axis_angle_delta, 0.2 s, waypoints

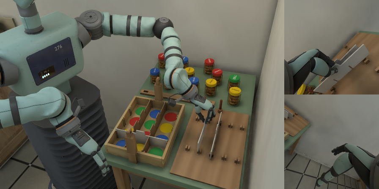R 508 -169 1038, -1 0 -100, 100 0 -1, 81, tips 13 -10 103, 18 89 104, 3 90 105. L 616 262 920, 12 4 -99, -94 -32 -13, 0, tips 13 -33 104, 18 -43 106, 3 -45 105. Base. Camera 949 -384 1624, -56 55 -62, 75 66 -9

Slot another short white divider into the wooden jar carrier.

right position: 0.0 0.0 0.0
left position: -0.9 -0.5 4.4; rotation: 0.00 0.02 -1.00 3.5; gripper: 0.0; thumb: 0.1 -1.1 -0.4; index: -0.1 0.8 -0.3; middle: 0.0 0.4 -0.2
base: 0.0 0.0 0.0
